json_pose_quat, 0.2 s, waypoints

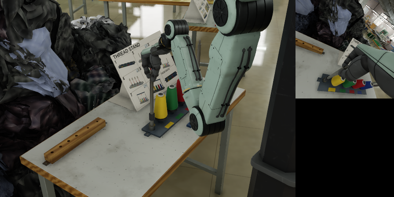R 546 -171 1040, 1 0 -100, 99 -15 1, 5, tips 24 38 149, 22 71 150, 8 54 84, -14 50 75. Camera -336 761 1695, 60 -62 -51, -72 -69 -1
{"arm": {"position": [0.546, -0.171, 1.040], "rotation": [0.004, 0.760, 0.650, 0.003], "gripper": 0.005, "thumb": [0.024, 0.038, 0.149], "index": [0.022, 0.071, 0.150], "middle": [0.008, 0.054, 0.084], "ring": [-0.014, 0.050, 0.075]}}

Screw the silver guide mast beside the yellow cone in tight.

{"arm": {"position": [0.546, -0.172, 1.040], "gripper": 0.009, "thumb": [0.018, 0.036, 0.149], "index": [0.026, 0.073, 0.150], "middle": [0.008, 0.054, 0.083], "ring": [-0.014, 0.050, 0.074]}}
